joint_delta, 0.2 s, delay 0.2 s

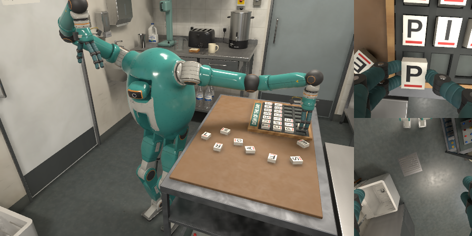R joints 124 43 -59 83 120 -115 -11, 370 -40 387, 0 0 -100, 0 100 0, 126, tips 0 -75 146, 12 74 147, -12 74 147. L joints -51 48 90 66 -118 110 116, -211 755 71, 1 0 -100, -95 -31 -2, 28, tips 0 24 145, 12 -21 147, -12 -21 147. Torso joints 483. Base. Camera 979 947 679, -68 -56 -47, -62 78 -2

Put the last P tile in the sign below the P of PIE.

L505498494499497493498485t500496499i500504499m500504499 B500500500
